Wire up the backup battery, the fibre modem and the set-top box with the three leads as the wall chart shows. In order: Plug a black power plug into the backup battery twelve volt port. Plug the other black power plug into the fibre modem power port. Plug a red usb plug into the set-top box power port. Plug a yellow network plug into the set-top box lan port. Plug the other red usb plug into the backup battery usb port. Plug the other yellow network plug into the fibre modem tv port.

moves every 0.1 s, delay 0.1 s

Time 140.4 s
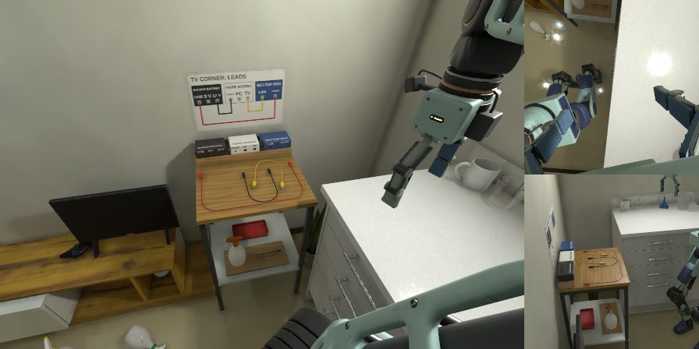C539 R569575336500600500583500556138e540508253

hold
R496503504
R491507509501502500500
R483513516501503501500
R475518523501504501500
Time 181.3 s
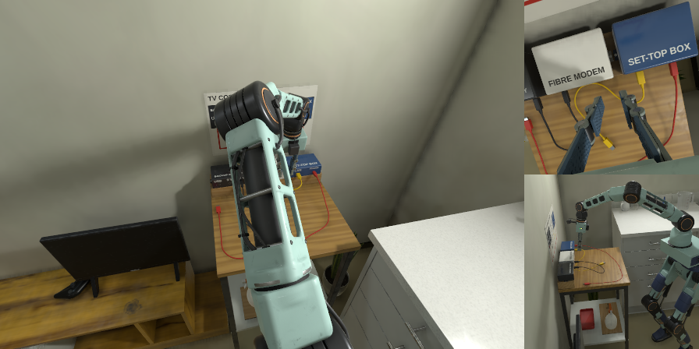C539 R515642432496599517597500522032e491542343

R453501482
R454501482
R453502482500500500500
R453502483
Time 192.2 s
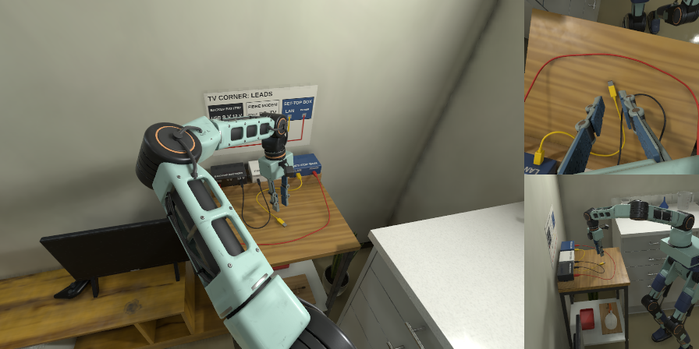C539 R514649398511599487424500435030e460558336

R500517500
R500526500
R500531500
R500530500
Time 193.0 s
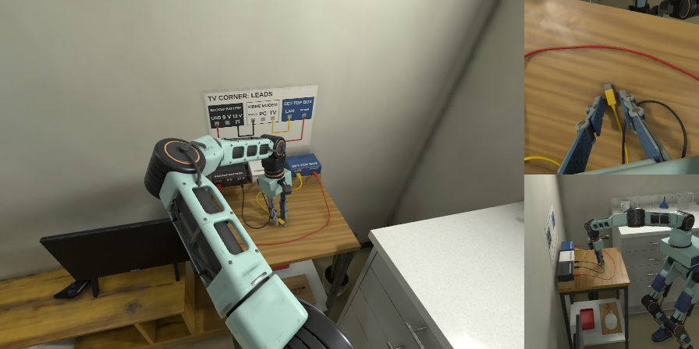C539 R514668398511598486424500436030e460568340

hold
hold
R500500500500500500470
hold
hold
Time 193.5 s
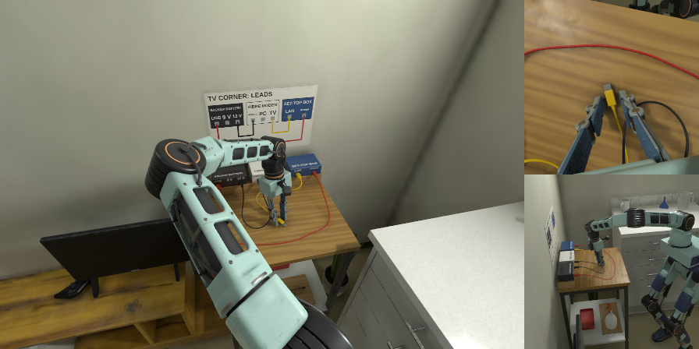C539 R514668398511599487424500436023e460568340

hold
hold
hold
hold
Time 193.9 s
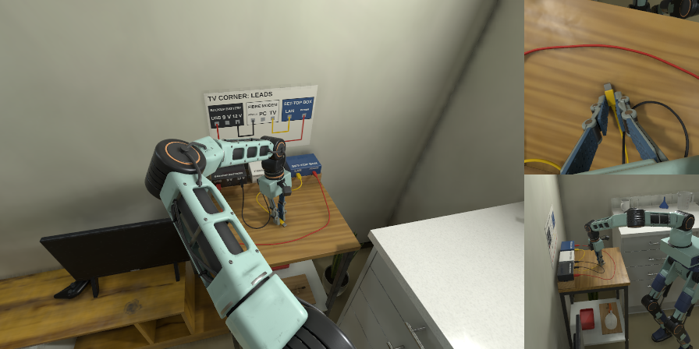C539 R514668398511598487424500436014e460568340

hold
R507495501500498500500
R513490503500494500500
R514488504500483500500
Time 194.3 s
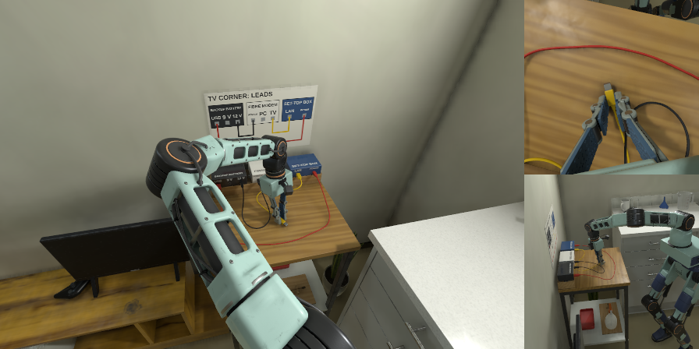C539 R517666399511599487426500432014e461567340

R512489505500473499500
R511490505500469499500
R510490507500467500500e504487497
R510490508499467500500
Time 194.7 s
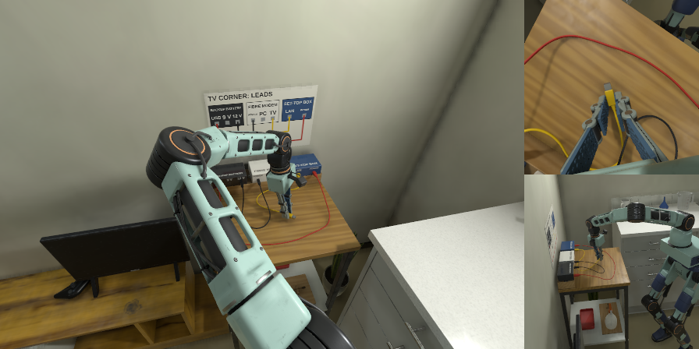C539 R521661401516599494463500407014e463560339

R510490509499467499500
R509490509500467499500
R508490510500467500500
R507490511500467500500e513482498
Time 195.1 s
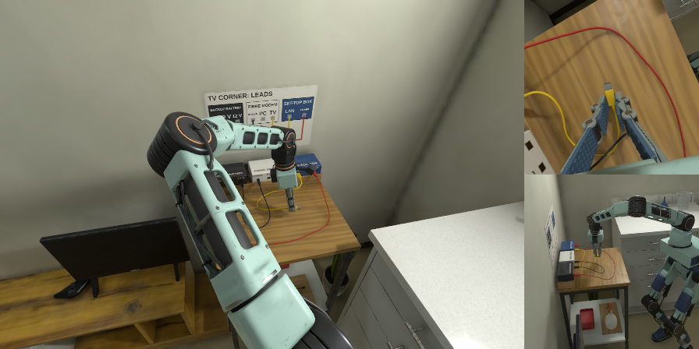C539 R525657406517598502513500401014e468553338

R506491512500467500500e514484499
R505491513500467499500e516484500
R504491514500467500500e518484500
R501491514500466500500
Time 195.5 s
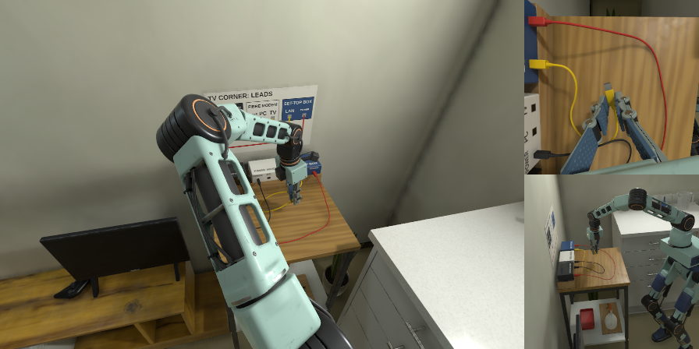C539 R528653412514598511560500420014e475546338

R500492513500467500500
R497492514500467500500
R495493514500467500500
R493494513500467500500
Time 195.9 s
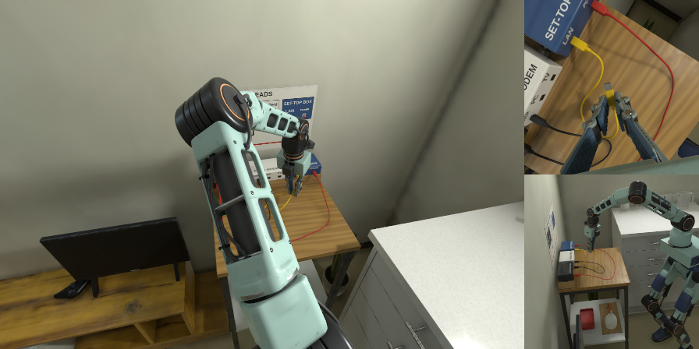C539 R527650417508598516589500454014e482541338

R491496512499466500500
R490497512500467500500e515499504
R489499513500469500500e513502505
R489502516500477500500
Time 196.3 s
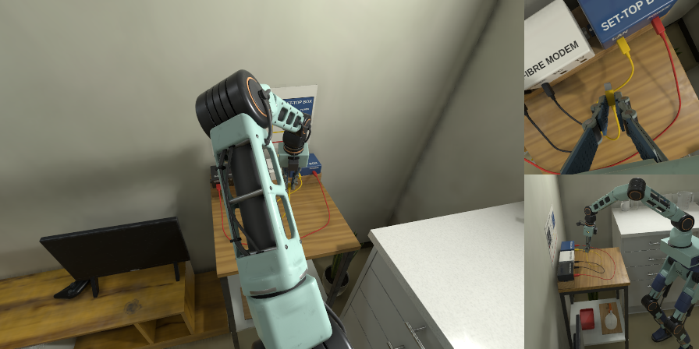C539 R523648422499598517600500504014e489538339

R490506519500486500500
R492510519500493500500
R494510518
R497506510
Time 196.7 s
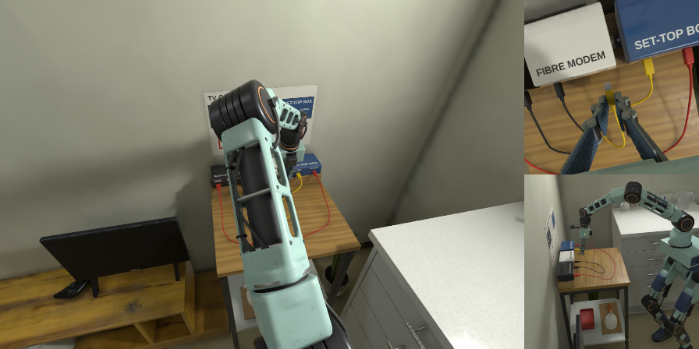C539 R518651431496599516597500523014e493545345

R499501503
hold
R500500500
hold
R499501503
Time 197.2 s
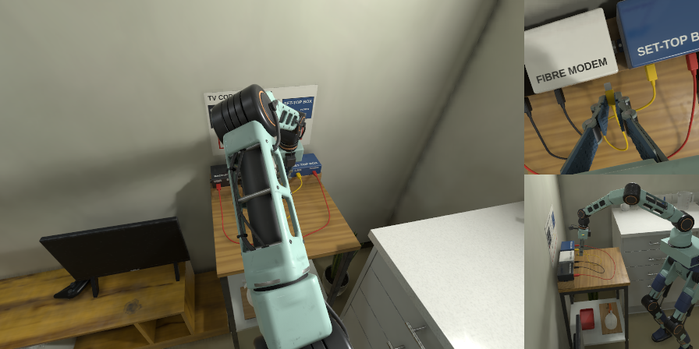C539 R518651432496598517597500523014e493545346

R498501506
R498501508
R498501508
R498500508
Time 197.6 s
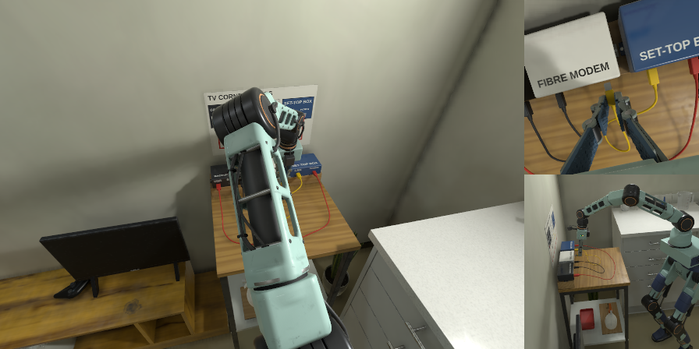C539 R517652435496599517597500523014e493548347

R498500508
R497500509502500500500
R496499510503500501500
R496499510503500501500
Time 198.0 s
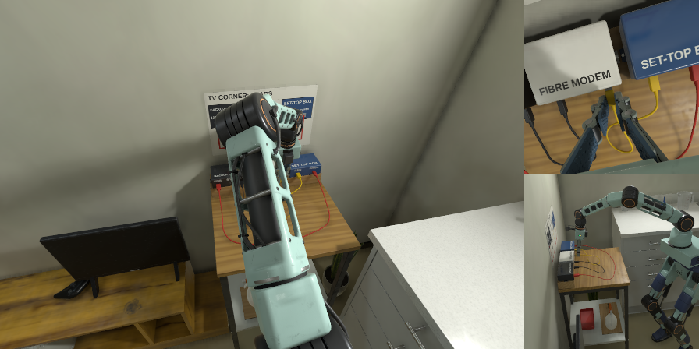C539 R517652437496599517597500522014e494550349

R495499512
hold
R496499508
hold
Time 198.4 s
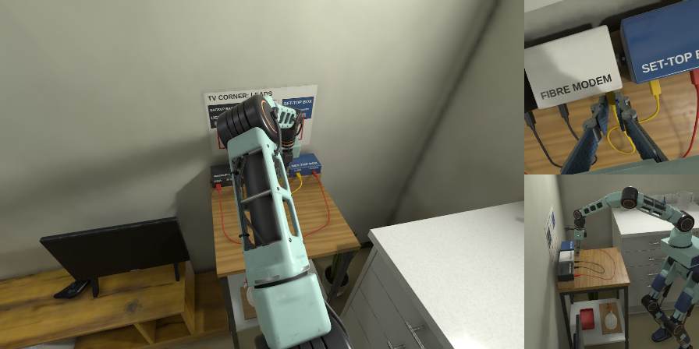C539 R516652439496599517598500522014e494551350

hold
R498499503501500500500
R500500498500500500500
R500500497
R500500497
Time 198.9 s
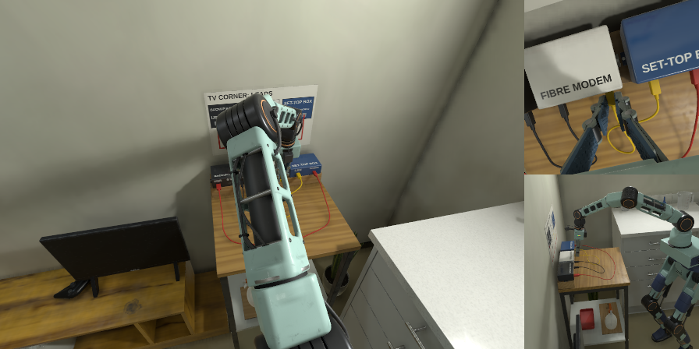C539 R517652438496598517598500522014e494550348

R500500497499500500500
hold
R500500500500500500500
hold
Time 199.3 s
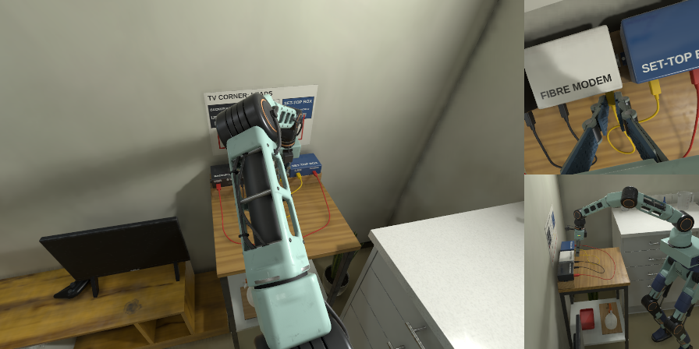C539 R517652438496598517598500522014e494550349

hold
hold
R500500499500500500515
hold
R500499500
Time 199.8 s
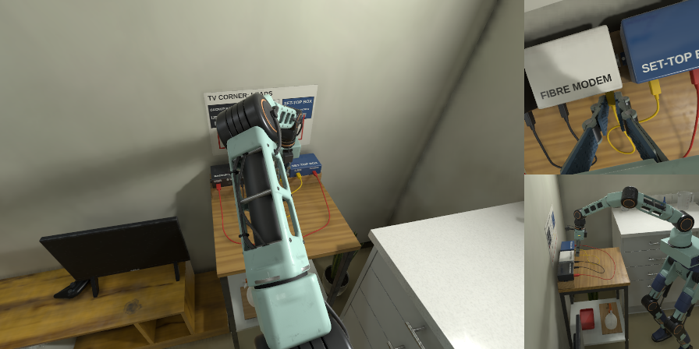C539 R517652438496598517598500522021e494550349

hold
hold
R500492498499500500500
R501482496499500500504
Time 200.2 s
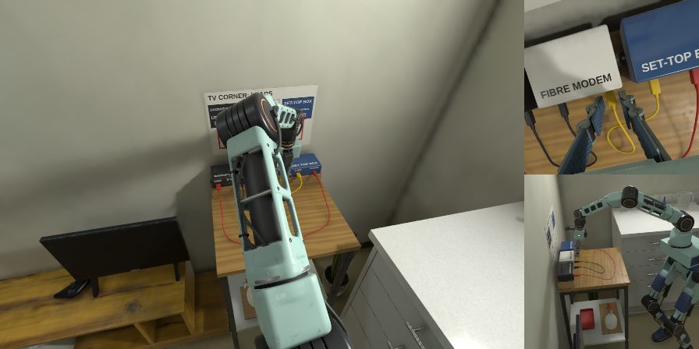C539 R517652438496599517598500522029e494549348

R501470490
R502462482499500500524
R501459473
R501462464500500500533
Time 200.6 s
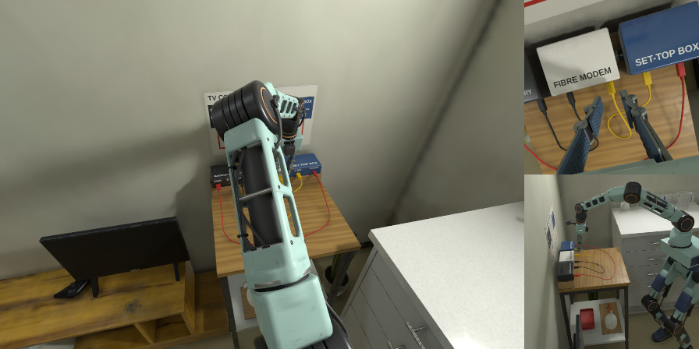C539 R517637432496599516598500522045e493538340

R501467461
R501469462499500500516e495470467
R501476469
R500484478
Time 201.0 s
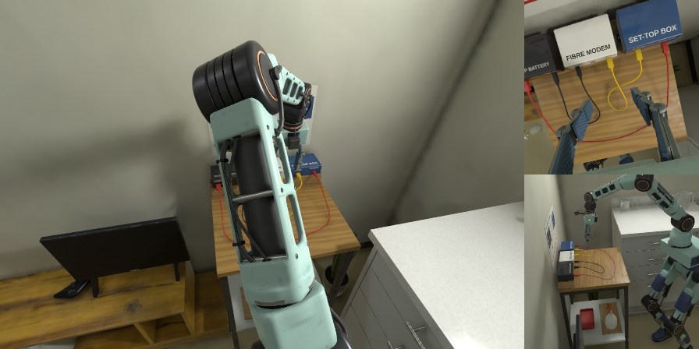C539 R518623416496598517597500522080e492523325

R501491488
hold
hold
hold
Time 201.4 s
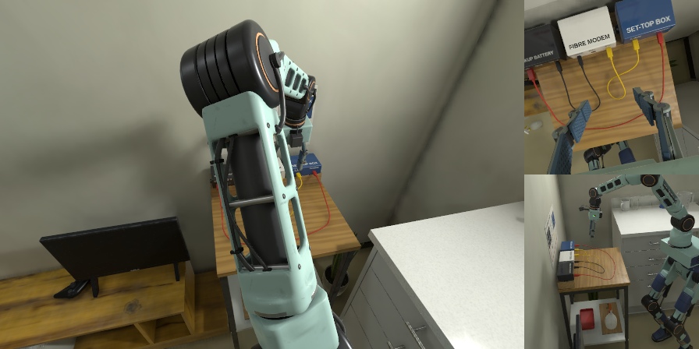C539 R518619411496599517597500522080e492521322

hold
hold
hold
hold
